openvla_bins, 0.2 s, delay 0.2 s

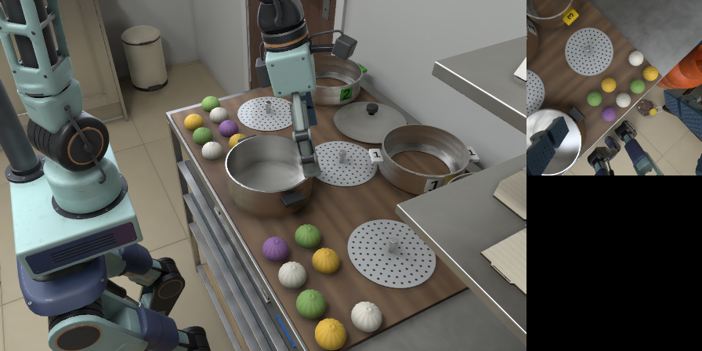R 79 -46 735, 25 78 58, -6 61 -79, 136. Base. Camera 789, -1 -75 -67

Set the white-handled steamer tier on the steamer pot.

155 125 155 126 148 132 149 128 128 128
